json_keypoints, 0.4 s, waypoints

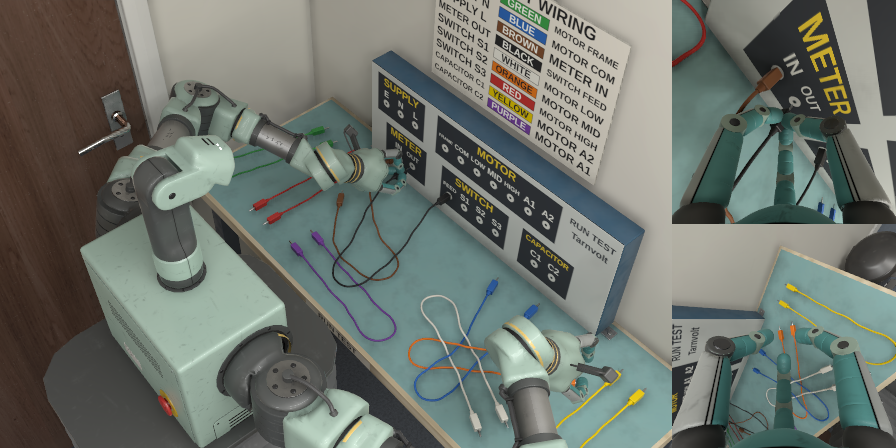R 486 -369 199, 64 -5 -77, -76 7 -64, 30, tips 0 -22 146, 20 11 147, -20 11 147. L 645 238 72, 81 -1 -59, 59 -1 81, 3, tips 0 5 142, 11 -3 144, -11 -3 144. Base. Camera -261 -752 1411, 40 54 -75, 78 -62 -3
{"right": {"points": [409.3, -362.3, 290.7, 505.2, -370.3, 214.8, 467.5, -366.9, 182.9], "thumb": [0.0, -22.2, 146.3], "index": [20.0, 11.4, 146.9], "middle": [-20.1, 11.4, 147.0]}, "left": {"points": [548.2, 239.5, 142.9, 652.0, 238.4, 81.6, 638.6, 238.5, 63.3], "thumb": [0.0, 5.1, 142.0], "index": [11.4, -3.4, 144.1], "middle": [-10.5, -3.2, 144.1]}, "base": [0.0, 0.0, 0.000]}

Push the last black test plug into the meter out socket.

{"right": {"points": [409.1, -362.4, 290.7, 505.0, -370.5, 214.8, 467.3, -367.1, 182.9], "thumb": [0.0, -21.7, 146.0], "index": [19.6, 11.3, 146.3], "middle": [-20.0, 11.5, 147.0]}, "left": {"points": [558.7, 239.6, 143.4, 668.7, 238.4, 90.6, 643.1, 238.6, 55.3], "thumb": [0.0, -2.9, 137.0], "index": [-26.6, 7.6, 110.1], "middle": [27.4, 8.9, 109.1]}, "base": [0.1, 0.0, 0.000]}
